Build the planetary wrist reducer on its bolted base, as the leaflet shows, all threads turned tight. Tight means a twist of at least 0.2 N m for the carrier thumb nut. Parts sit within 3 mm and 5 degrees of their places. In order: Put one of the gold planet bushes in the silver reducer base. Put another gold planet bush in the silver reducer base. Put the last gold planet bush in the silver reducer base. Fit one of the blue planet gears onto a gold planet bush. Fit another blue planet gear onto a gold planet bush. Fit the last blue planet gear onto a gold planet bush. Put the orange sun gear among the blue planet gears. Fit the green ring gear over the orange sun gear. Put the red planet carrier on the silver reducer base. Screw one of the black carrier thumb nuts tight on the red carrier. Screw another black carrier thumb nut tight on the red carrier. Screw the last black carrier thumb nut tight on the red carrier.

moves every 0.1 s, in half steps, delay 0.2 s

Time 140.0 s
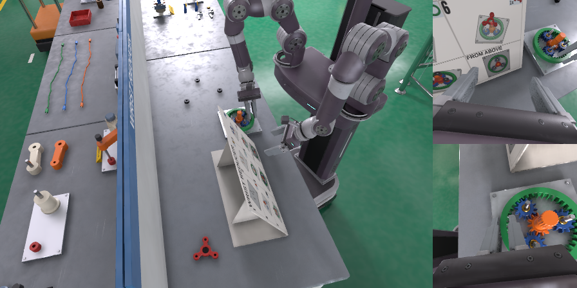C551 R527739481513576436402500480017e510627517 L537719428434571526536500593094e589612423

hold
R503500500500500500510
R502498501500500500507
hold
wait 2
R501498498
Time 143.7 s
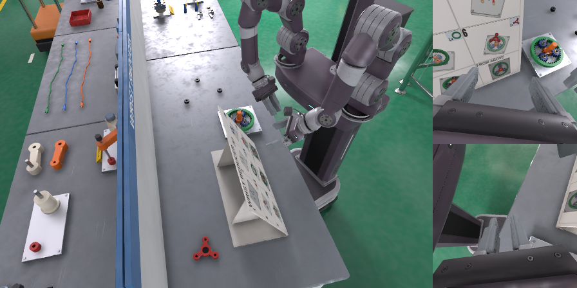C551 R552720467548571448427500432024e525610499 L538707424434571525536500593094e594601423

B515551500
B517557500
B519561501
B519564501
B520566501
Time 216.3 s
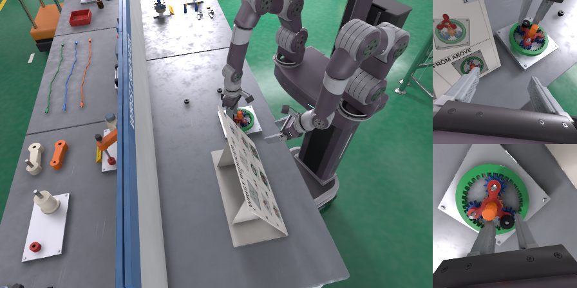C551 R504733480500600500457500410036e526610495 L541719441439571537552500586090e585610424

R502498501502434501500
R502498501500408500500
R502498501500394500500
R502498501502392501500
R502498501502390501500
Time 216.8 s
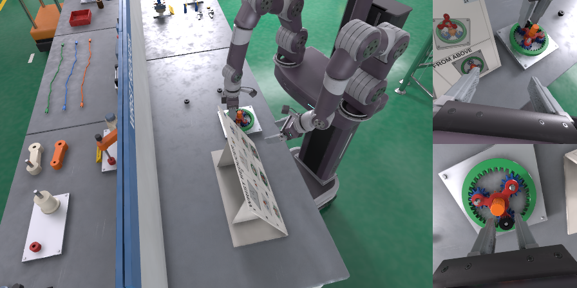C551 R504733480500600500511500401036e526610495 L541719441439571537552500586090e585610424

R502498501500406500484
R502500501500480500500
R502500501500560500500
R502500501500600500492
R502500501498610499500
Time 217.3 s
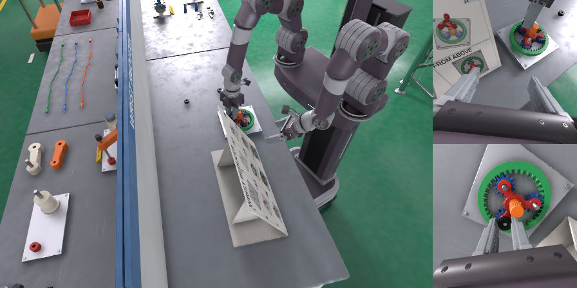C551 R504732480500600500575500434025e526610495 L541719441439571537552500586090e585610424

R500500503497610500500
R500498503497604500500
R499498504498580499500
R501498506498554499500
R501498506500540500500
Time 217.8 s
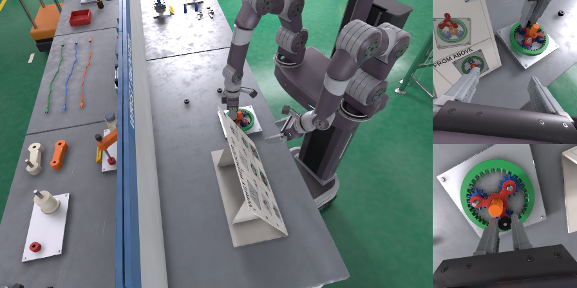C551 R504732479500600500489500401025e526610495 L541719441439570537552500586090e585610424

R499498507500536500500
R499498507500536500500
R499498507500532500512
R501498508502506501500
R501498506502478501500
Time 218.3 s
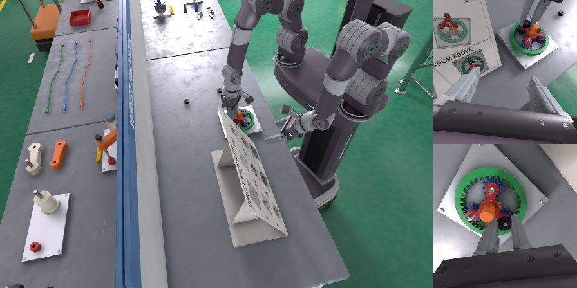C551 R504732479500600499450500414025e526610495 L541719441439570537552500586090e585610424

R502500501502464501500
R500500500500462500500
R500498500500464500500
R502498501499460502500
R502498501500434503500
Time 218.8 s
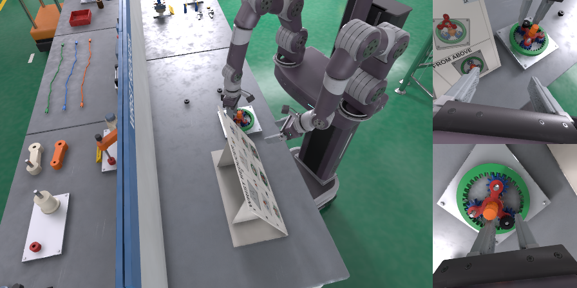C551 R504733480500600500463500407037e526610495 L541719441439571537552500586090e585610424

R502498501502406501500
R503498500502394501500
R502498501502390501500
R502498501502390501500
R502498501502406501483
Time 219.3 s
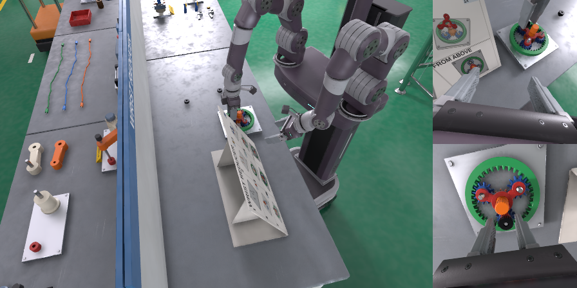C551 R504733480500600500530500405037e526610495 L541719441439571537552500586090e585610424

R502500501500482500500
R502500501498562499500
R502500501498602499492
R502500501498610499500
R500500503498612499500
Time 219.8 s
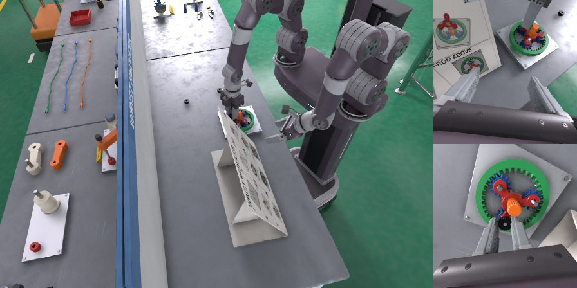C551 R504732479500600500563500422025e526610495 L541719441439570537552500586090e585610424

R500498503498610499500
R499498504498610499500
R500498503500500500512
hold
hold
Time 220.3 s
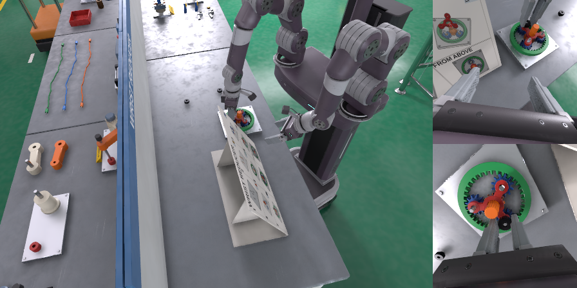C551 R504732479500600500469500405025e526610495 L541719441439570537552500586090e585610424

hold
hold
R502498501500500500483
R502498501500502500500
hold
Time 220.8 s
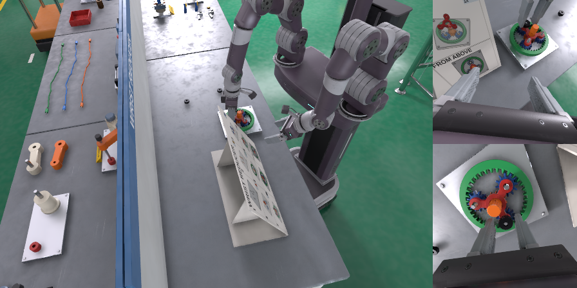C551 R504732479500600500488500401037e526610495 L541719441439571537552500586090e585610424

R503500503500502500500
R503500503500506500500
R503500503500516500500
R503500503500526500490
R502500504500532500500
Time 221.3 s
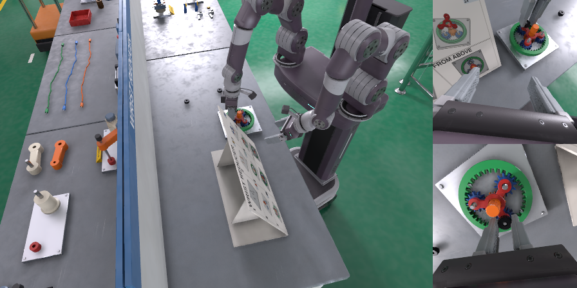C551 R504732479500600500486500401026e526610495 L541719441439571537552500586090e585610424

R502500504500534500500
R502500504500536500500
R502500504500534500500
R502500504500524500500
hold
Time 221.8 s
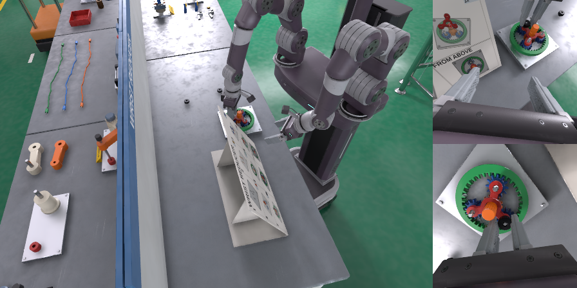C551 R504732479500600500461500408025e526610495 L541719441439571537552500586090e585610424

hold
R502498501500500500500
hold
hold
hold
R502498501500500500510
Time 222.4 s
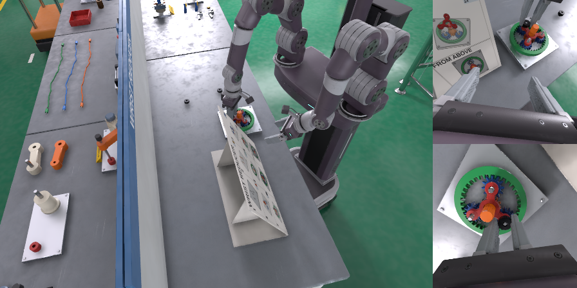C551 R504732479500600500453500412025e526610495 L541719441439571537552500586090e585610424

R502498504500502500506
hold
R503498503500502500500
R502498501
hold
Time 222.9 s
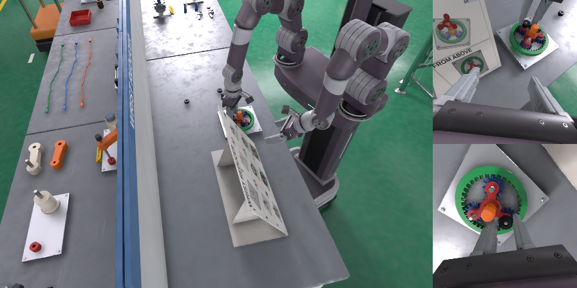C551 R504732479500600500452500412031e526610495 L541719441439571537552500586090e585610424

hold
R495486506500502500500e511498514 Le511502506
R483472515e513490526
R462468531500504500500e496490533
R440474546500504500515e480494535
R425484555500506500500e467504538
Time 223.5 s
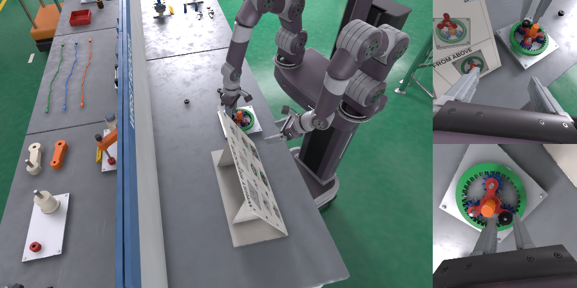C551 R502730481500600500451500413031e528609498 L541719441439570537552500586090e586610425

R421492560e461512535
R419498563502506501500e457518534
R419502563502506501500e455524533
R418506563502506501500e454530532
R418510563502506501500e452534534
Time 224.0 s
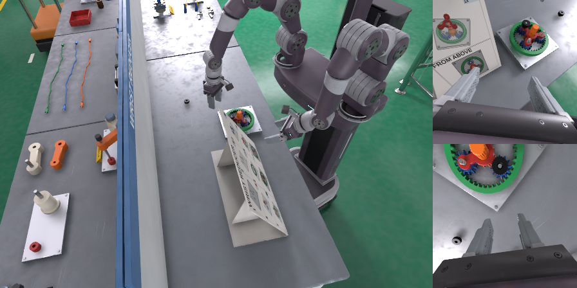C551 R483726494501600499447500415046e520610507 L541719441439571537552500586090e586610425

R417514561502506501500e451540532
R420518561502506501500e452544528
R425522558502506501500e453548529
R432526553e456550526
R447528540503504503500
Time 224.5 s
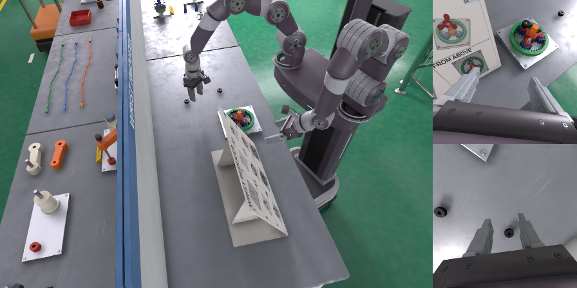C551 R461729511501600499442500419046e507620516 L541719441439571537552500586090e586610425

R463526527
R482516513500502503500
hold
hold
hold
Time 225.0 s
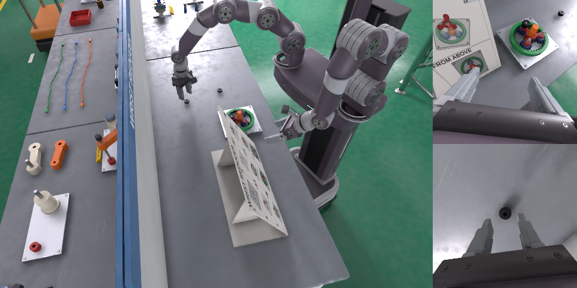C551 R448736520501600500440501420046e499630521 L541719441439571537552500586090e586610425

hold
hold
R503498497
hold
hold
hold
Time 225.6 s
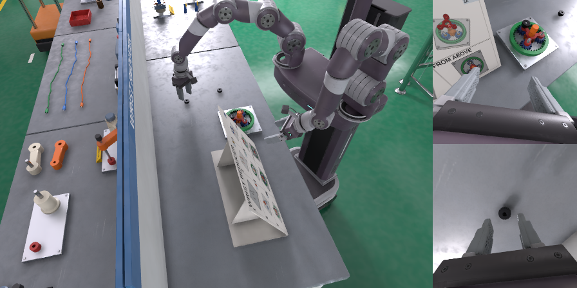C551 R448736520500600500439500420046e499630521 L541719441439571537552500586090e586610425

R504510498
R507520495
R507528495
R507528495
R507524498
R503514500
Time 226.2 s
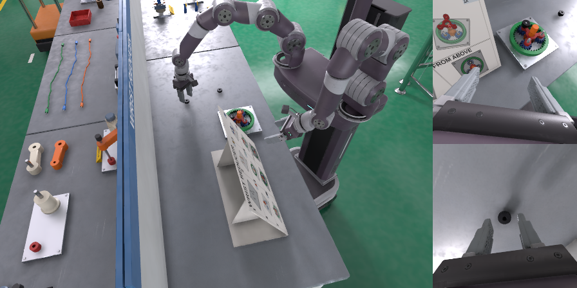C551 R449740519500600500439500420046e498632521 L541719441439571537552500586090e586610425

R502508501
hold
R503500500
R503498500502500501460
R503498500502500501460
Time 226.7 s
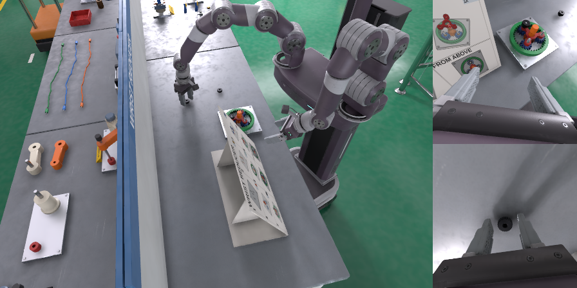C551 R450744519500600500439500420046e497635521 L541719441439571537552500586090e586610425

R501496498500500500460
hold
hold
hold
R503480500
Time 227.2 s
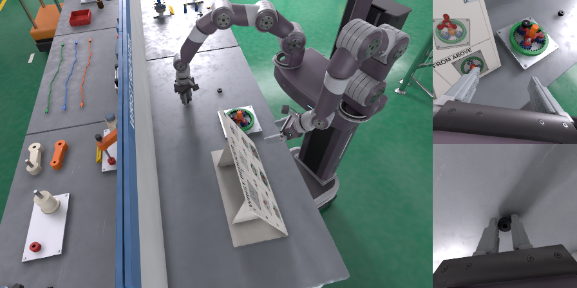C551 R450744518500600500439500420025e497635520 L541719441439571537552500586090e586610425

R508462496
R528448484500498500500
R549446471
R571450457500498500500
R586458448
R593464442498498499500
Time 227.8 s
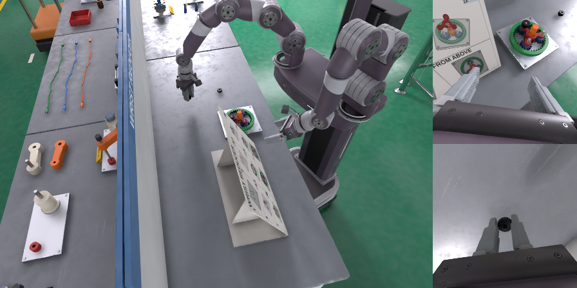C551 R455735515499600500440500420025e502626519 L541719441439571537552500586090e586610425

R595472440
R596478439500496497500
R596480439
R596482439498498499500
R597486440498498499500
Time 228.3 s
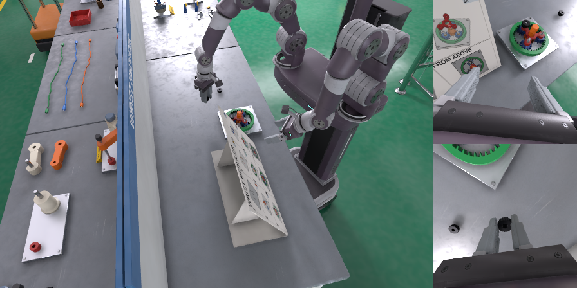C551 R478727501499600501442500419025e517612510 L541719441439571537552500586090e586610425

R599488441
R597490440497498497500
R595494440497498497500
R591498445
R574504457498498499500
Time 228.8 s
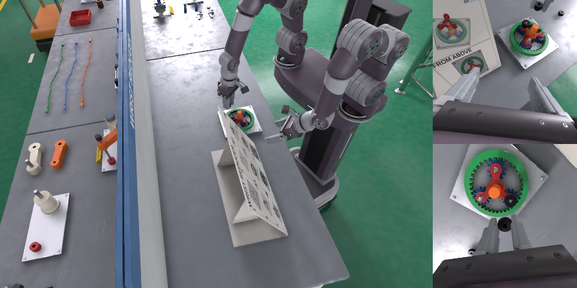C551 R502723485499600500443500418025e532604502 L541719441439571537552500586090e586610425

R552510467
R527524483
R509534495
R503524500
R502508501
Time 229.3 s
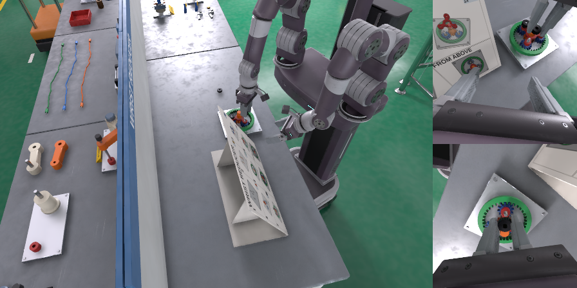C551 R519725475499600500444500417025e539604495 L541719441439571537552500586090e586610425

hold
hold
hold
hold
R500498503
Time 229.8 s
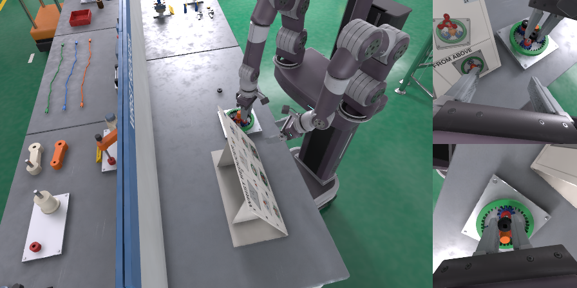C551 R519729474499600500444499417025e538606493 L541719441439571537552500586090e586610425

hold
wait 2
R500502500
R498506499
R497508497
R498508499
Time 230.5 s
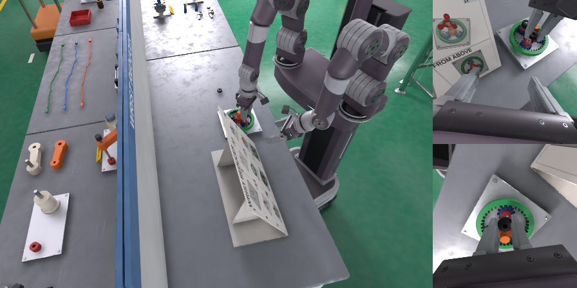C551 R519729475499600500444500417025e538607493 L541719441439571537552500586090e586610425

R500508500
R502508501
R500510503
R499508502
R502508501
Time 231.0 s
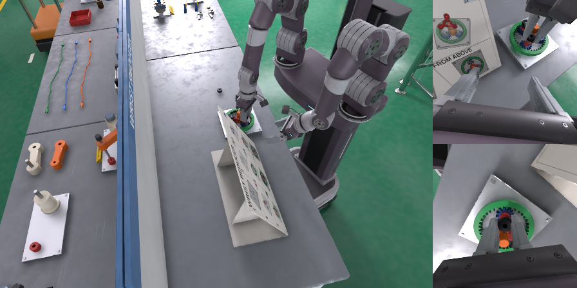C551 R518732474499600500444499417025e536608492 L541719441439571537552500586090e586610425

R502498501500500500500
R500498503
hold
hold
hold
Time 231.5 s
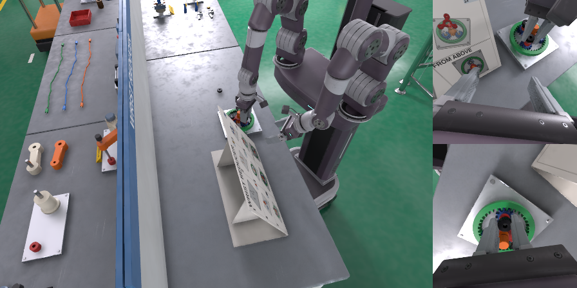C551 R518732474500600500444500417025e535609491 L541719441439570537552500586090e586610425

hold
R502498501
R502498501500506500500
R502498501500538500500
R502498501498574499500
R502498501498592499500
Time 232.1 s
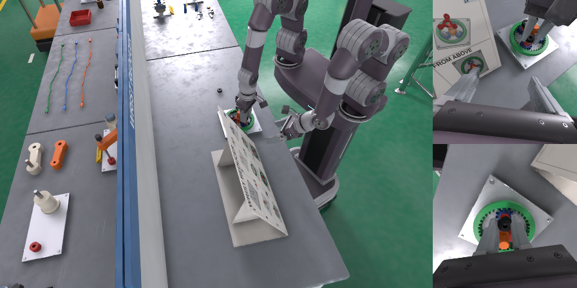C551 R518732474500600500440500420025e535609491 L541719441439571537552500586090e586610425

R502498501498596499500
R502498501497596500500
R503498503500582500512
R503498503500512500500
R503498500499436502500
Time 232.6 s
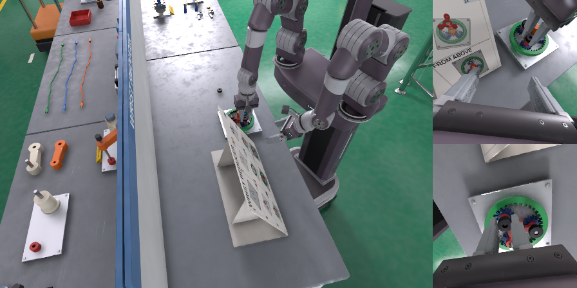C551 R518733474500600500400500491028e535609491 L541719441439571537552500586090e586610425

R500498500499398502500
R502498501502390501500
R502498501502390501500
R502500501502390501500
R502500501502390501500
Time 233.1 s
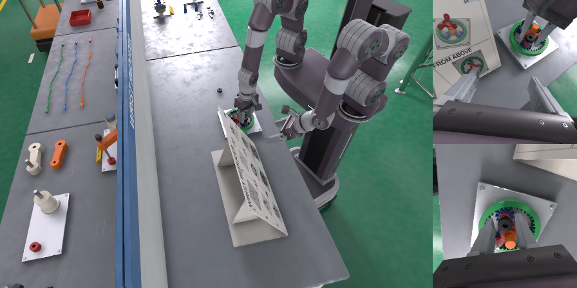C551 R518732474500600500426500433037e535609491 L541719441439571537552500586090e586610425

R502498501502406501483
R502498501500480500500
R500498500498564499500
R500498500498604499500
R500498500498610499500
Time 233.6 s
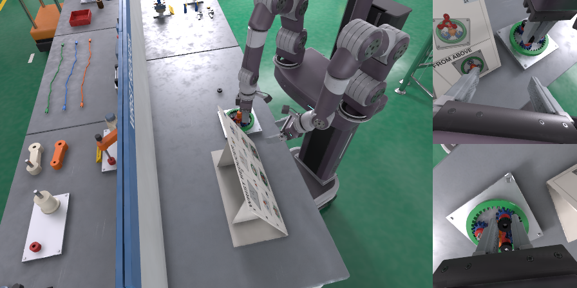C551 R518732474500600500475500403026e535609491 L541719441439571537552500586090e586610425

R500498500498608499500
R502498501497608500490
R502498501499610502500
R503498503500596500511
R503498503500520500500
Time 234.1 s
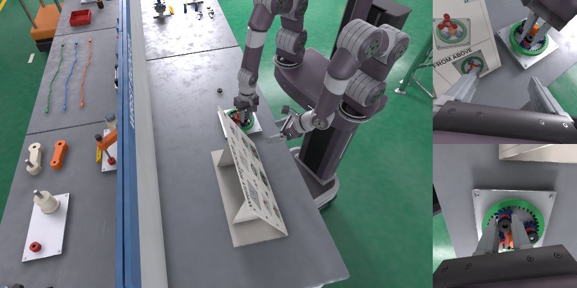C551 R518733474500600500405500470026e535609491 L541719441439571537552500586090e586610425

R502498501499438502500
R502498501500398503500
R502498501502390501500
R502500501502390501500
R502500501502390501500
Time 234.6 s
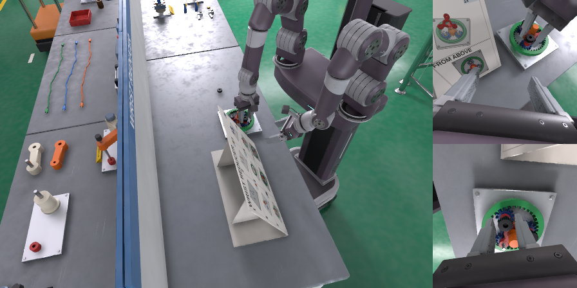C551 R518732474499600500414499449037e535609491 L541719441439571537552500586090e586610425

R502498501502390501500
R502498501502406501483
R502498501500482500500
R500498500498562499500
R500498500498602499500
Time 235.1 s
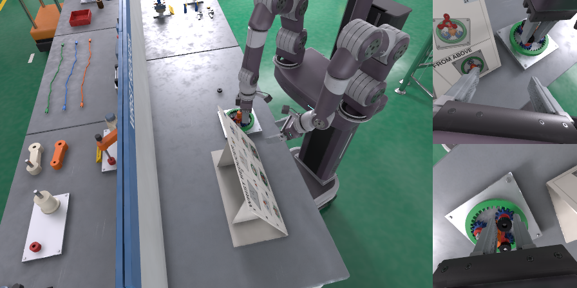C551 R519732474499600500487500401026e535609491 L541719441439571537552500586090e586610425

R500498500498610499500
R500498500498610499491
R500498503497610500500
R500498503497610500500
R503498503498596499512
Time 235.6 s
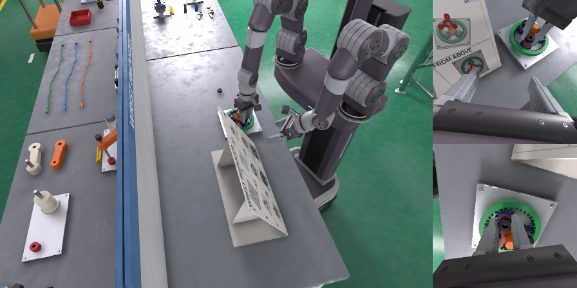C551 R518732474500600500413500451025e535609491 L541719441439571537552500586090e586610425

R503498503500520500500
R503498503502438501500
R502498501502400501500
R502498501502392501500
R502500501500390500500
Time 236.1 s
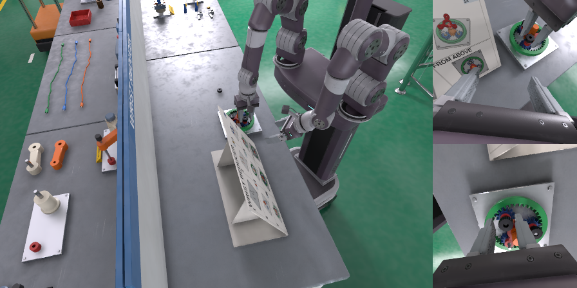C551 R518732474500600500405500468037e535609491 L541719441439571537552500586090e586610425

R502500501500390500500
R499498502502390501500
R500498500502406501483
R502498501500480500500
R500498500497562500500
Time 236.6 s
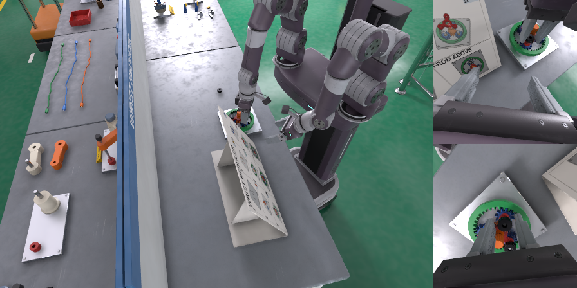C551 R518732474499600500477500403036e535609491 L541719441439571537552500586090e586610425

R500498500497602500500
R500498500498610499500
R502498501498610499490
R502498501497608500500
R502498501500610500500
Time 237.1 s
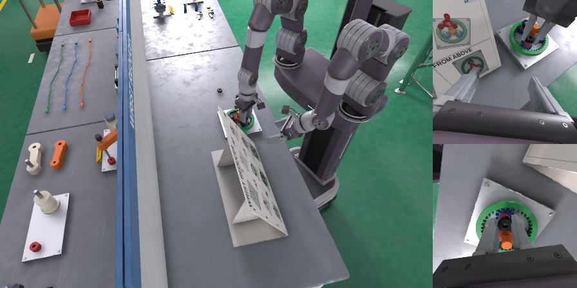C551 R518732474500600500424500435025e535609491 L541719441439570537552500586090e586610425

R503498503500596500512
R503498503499520502500
R502498501499438502500
R502500501502398501500
R502500501502390501500
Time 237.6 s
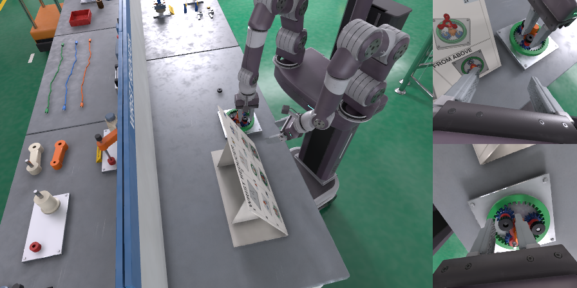C551 R518732474499600500401499487037e535609491 L541719441439571537552500586090e586610425

R502498501502390501500
R502498501502390501500
R500498500503398500500
R500498500501412498500
R502498501500446500500
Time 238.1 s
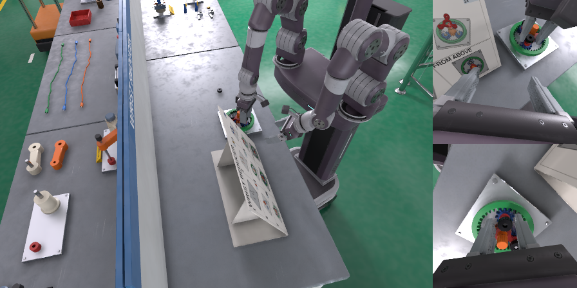C551 R518732474499600500458500409037e535609491 L541719441439571537552500586090e586610425

R502500501500480500500
hold
hold
R502498501500544500483
R502498501500588500500
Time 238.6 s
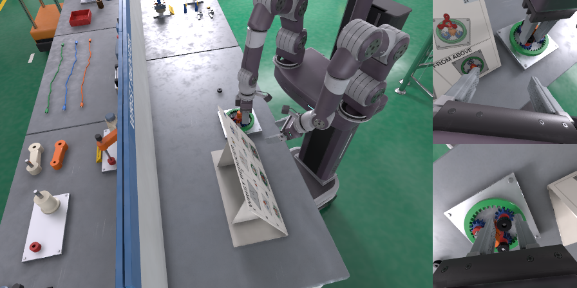C551 R518733474500600500490500401037e535609490 L541719441439571537552500586090e586610425

R502498501497604500500
R500498500497606500492
R502498501498604499500
R502498501498606499500
R502498501497604500500
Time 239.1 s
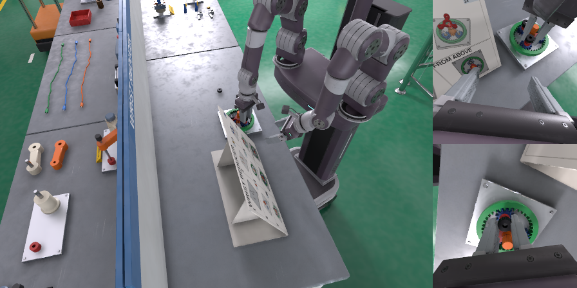C551 R518733474500600500421500438025e535609491 L541719441439571537552500586090e586610425

R503498503500590500512
R503498503500518500500
R503498503499442502500
R502498501499428502500
R500500500502446501500
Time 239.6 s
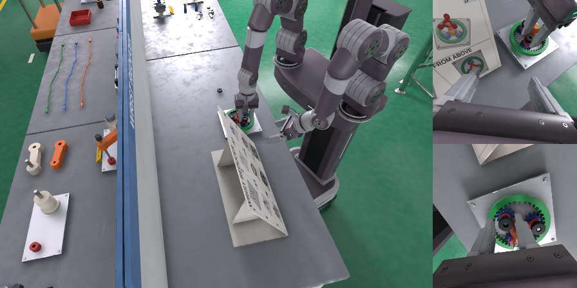C551 R518732474500600500401500488037e535609491 L541719441439571537552500586090e586610425

R500500500502460501500
R502498501500464500500
R502498501500464500500
R502498501500460500500
R502498501500434500500
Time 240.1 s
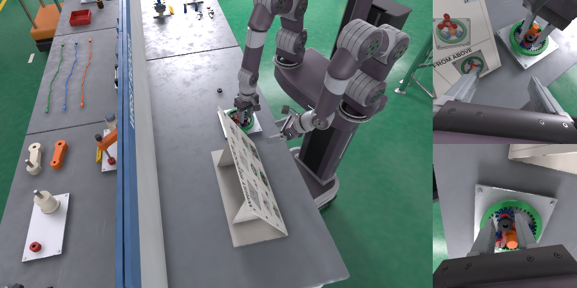C551 R518732474500600500417500444037e535609491 L541719441439571537552500586090e586610425

R502498501502408501500
R500500500502394501500
R502500501502406501483
R502498501500480500500
R500498500498562499500
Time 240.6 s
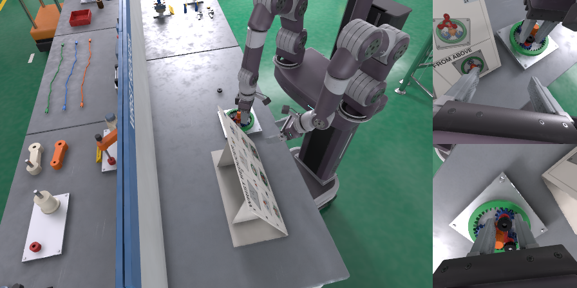C551 R518733474500600500476500403036e535609490 L541719441439571537552500586090e586610425

R500498500498602499500
R500498500497610500500
R502498501497610500490
R502498501498604499500
R502498501500578500500
